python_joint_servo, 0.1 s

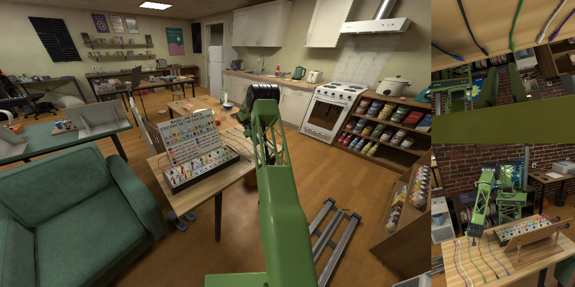R joints 3 55 75 -27 90 -29, 892 -154 871, -59 -43 -68, 59 -81 0, 22. Torso joints 554. Base. Head -2 35. Camera 28 192 1493, 82 -3 -57, -3 -100 0
arm.servo_j([0.051, 0.958, 1.303, -0.479, 1.576, -0.506])
arm.gripper.move(0.022)
torso.move(0.554)
base.move(0.000, 0.000, 0.000)
head.move(-0.033, 0.606)

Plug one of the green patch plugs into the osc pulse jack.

arm.servo_j([0.057, 0.961, 1.312, -0.489, 1.573, -0.503])
head.move(-0.035, 0.606)
